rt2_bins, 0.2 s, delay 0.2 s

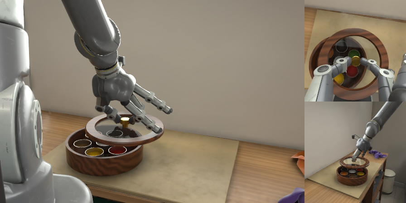R 607 -44 145, 46 -12 -88, -15 -99 6, 22, tips 0 -22 175, 30 126 156, 0 23 177, -30 107 171. Base. Camera -248 -234 498, 94 12 -33, 14 -99 3

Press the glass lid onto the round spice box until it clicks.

0 127 142 123 127 128 132 243 128 128 128 128 128 128 128 128 128 128 128 128 128 128 128
